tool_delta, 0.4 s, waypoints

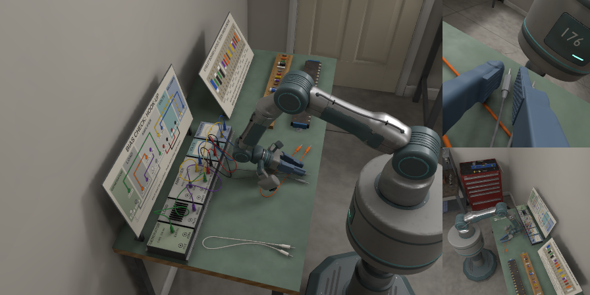R 246 1299 1067, 90 41 -13, -8 -14 -99, 18. Base. Camera 1328, -4 73 68, 100 5 0

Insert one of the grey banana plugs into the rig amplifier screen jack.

R491497506500500500496 B500501500
